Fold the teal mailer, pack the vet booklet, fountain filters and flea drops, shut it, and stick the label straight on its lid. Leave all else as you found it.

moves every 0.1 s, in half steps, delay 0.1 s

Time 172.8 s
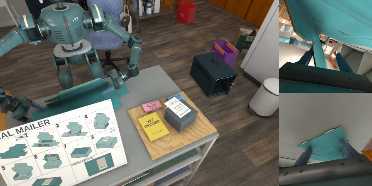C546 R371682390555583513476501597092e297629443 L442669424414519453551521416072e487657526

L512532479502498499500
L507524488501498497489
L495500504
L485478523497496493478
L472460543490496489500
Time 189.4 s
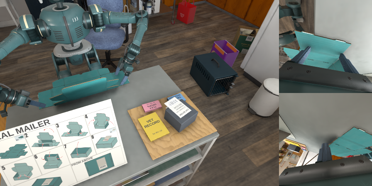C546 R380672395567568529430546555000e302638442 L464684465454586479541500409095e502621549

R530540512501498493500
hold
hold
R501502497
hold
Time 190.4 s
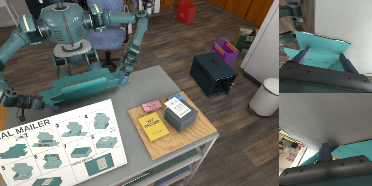C546 R388678405571567523433553552000e295640445 L464684465454586479541500409095e502621549

R498494550457518503500
R504494554453516509500
R503484547452518512500e460456519
R510482548455518517500e485456505
R520480546457516521500 L501522502
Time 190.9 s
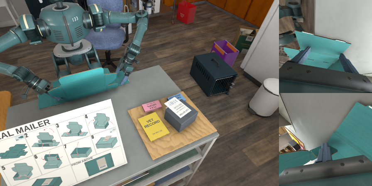C546 R389675420562574476434567535000e281630451 L464684465454586479541500409095e502621549

R527484538460516524500
R542490531466516526500
R555496522471514523500
R559504511478510515500
R555512502486508507500
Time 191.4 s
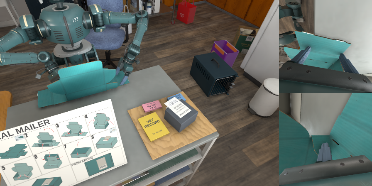C546 R400673427545573449426563525000e301628442 L464684465454586480541500409095e502622549

R546518493492504502500
R536518487495500498500
R526516485
R513506496
R489484523506498499500
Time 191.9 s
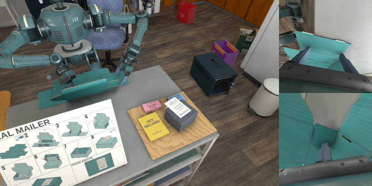C546 R408676425544571445427564524000e310630440 L464684465454586480541500409095e502622549

R466466550515496504500 L498510501501500497504
R451464573522492514500e464458508 L495478498499504498500e501500497
R440472591522480523500 L481454494496518491500e495480485
R426482605515462531500 L457458485488550475500e484462454
R426494614508450536500 L436478478483578461500e473462426
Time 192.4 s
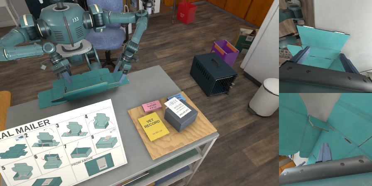C546 R394669446539584464414548519000e300621443 L459677464459590484522493403099e500618544

R442502619506452539500 L430490474484588457500
R466512623502464541500 L431492471484588459500
R495522622498478541500 L432498469484584459500
R511524606493488537500e668464494 L431506462484584459500e442472417
R508514558495494522500 L430514456483584460500e434476419
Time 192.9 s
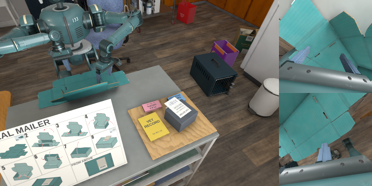C546 R387672478515595472401514492000e325612441 L439676455489599493439488422099e487610520

R502504517 L432524455483580461500e433488426
R498502501 L448536465488558470500e446502444
L471542481492534484500
L488542493497514495500
L497534499
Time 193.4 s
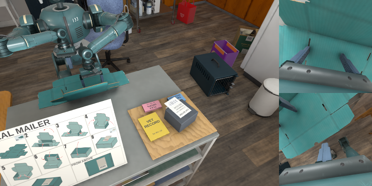C546 R387673480512595472401510492000e329611441 L428685448508598484408501460100e475610507

L500526500
L500526500501500502500
hold
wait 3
R503502496
R502502495
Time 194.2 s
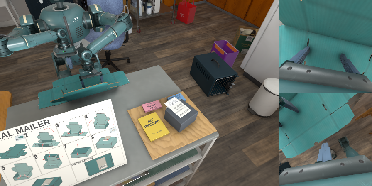C546 R387673480512595471401510492000e329612441 L428685448508598484408501460100e475610507

hold
R501500497
hold
R501502497
R507524497496500497500 L504526494
R515554495493500495500 L506526486
R517570498488500494500 L510526480
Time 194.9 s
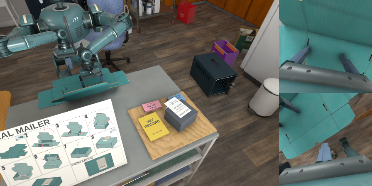C546 R388677480514594469401512492000e332615441 L428685447508598485408501460100e475611506

R514570502487500495500 L513526476
R514550489488500494500 L513526480
R518522464491500495500
R514486460
R506452466
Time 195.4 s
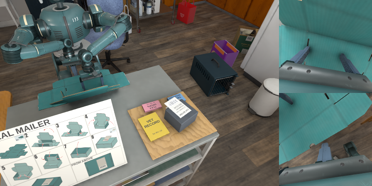C546 R392689476518590460402515490000e336620441 L429685444507599485408501460099e474611505

R500438462
R493440450
R490450438
R487462431
R488472426
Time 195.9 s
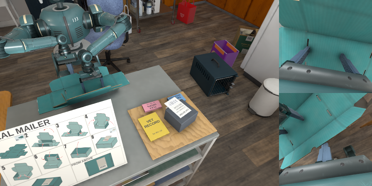C546 R390674462518590461402515490000e320612441 L429685443508598483409501459099e473611505

R491482427e448490507
R497494435
R504504445
R506514457498502501500
R505522469
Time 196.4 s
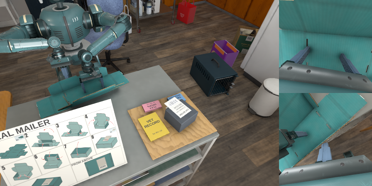C546 R390672448518590460402515490000e311612442 L429685443508598483409501460099e474611505

R497508495
R486486527
R474476548
R464482559503500501500
R457492554524506495500
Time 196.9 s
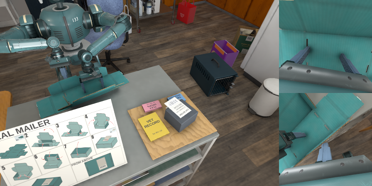C546 R386670454518590460402515490000e309610442 L429685443508598483408501460099e474611505

R454500538550512489500
R451506524564516485500
R452508516565518482500
R455518504558522477500
R454530487547530473500
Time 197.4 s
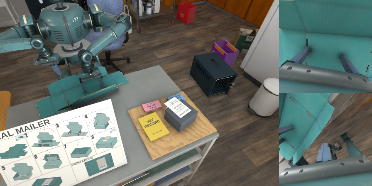C546 R373671462529596503405528514000e280622452 L429685443508598483408501460099e474611505

R452536474542536473500
R453538472541536474500
R467528478527524482500
R487512491510510493500
hold
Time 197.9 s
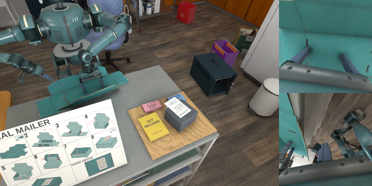C546 R362679457553582522421538549000e262629468 L429685443508598483408501460099e474611505

R502500499
hold
R516500501481486511500
R536500500453468523500e557480439 L505528506e504512500
R547496500437458531500 L505530506e505510502
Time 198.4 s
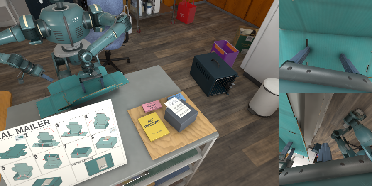C546 R364679457547587517416538539000e267627462 L429685443508598483408501460099e474611505

R547494497433456532500
R548492494433456530500
R550490493434456530500
R553482477453470523500
R555474453480486510500
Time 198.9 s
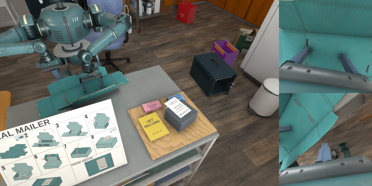C546 R379675455520593470403514480000e298618444 L429685443508598483408501460099e473611505

R550476438496496502500
R545484432500500500500e527488496
R537496435
R530504443
R523512456
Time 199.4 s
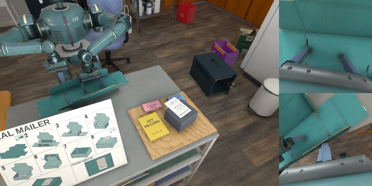C546 R390672439519593469403513478000e305616442 L429685443508598483408501460099e473611505

R516518470
R499506498
R478482528
R458478551504502500500
R446486557513504498500
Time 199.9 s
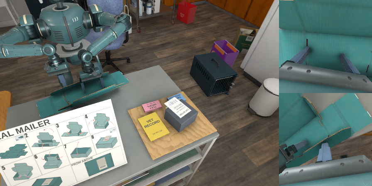C546 R387670442520593469403513479000e302616443 L429685443508598483408501460099e473611505

R437498548537510493500
R431504536565518488500
R433516513573526480500
R437530488566534477500
R440540472561540475500
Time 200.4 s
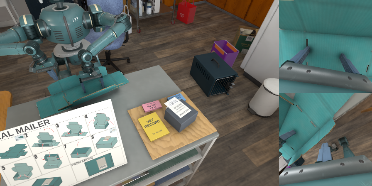C546 R371672449530595509405530504000e277625454 L429685443508598483408501460099e473611505

R442544463555542476500
R460532473536530483500
R485514487514512493500
hold
hold
